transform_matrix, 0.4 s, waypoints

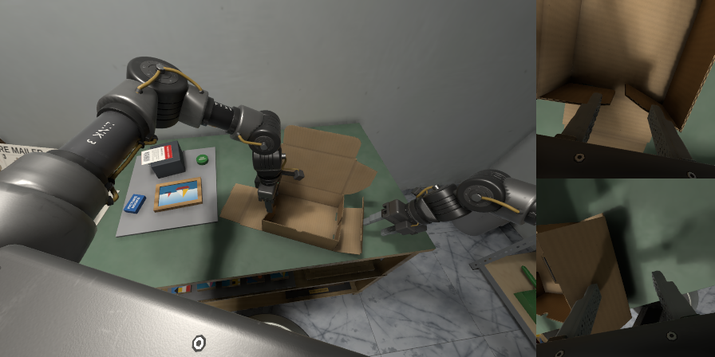R 508 -228 874, 1 46 -89, -3 -89 -46, 64. L 509 108 886, 0 -8 -100, -100 0 0, 58. Base. Head 15 52. Camera 119 18 1515, 60 16 -79, 26 -97 0
right matrix: 0.999 -0.029 0.013 0.508 -0.032 -0.890 0.456 -0.228 -0.002 -0.456 -0.890 0.874; gripper: 0.064
left matrix: -0.001 -1.000 -0.001 0.509 -0.997 0.001 -0.078 0.108 0.078 0.001 -0.997 0.886; gripper: 0.058
base: 0.000 0.000 0.000
head: 0.263 0.907

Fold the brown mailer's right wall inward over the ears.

right matrix: 0.995 0.018 0.100 0.519 -0.025 -0.913 0.408 -0.185 0.099 -0.408 -0.907 0.891; gripper: 0.086
left matrix: 0.000 -1.000 0.003 0.510 -0.997 -0.001 -0.077 0.110 0.077 -0.003 -0.997 0.872
